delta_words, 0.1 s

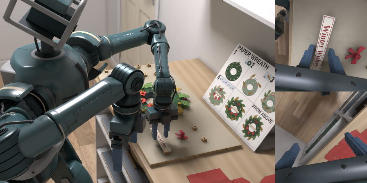R -10 629 790, 0 100 0, 30 0 96, 110. L 114 883 1217, 0 100 0, 94 0 34, 35. Base. Camera 1778, 2 50 87, 100 -3 0

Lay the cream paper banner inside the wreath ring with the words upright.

R right 0 L down 6 tipaway 0 B500500500
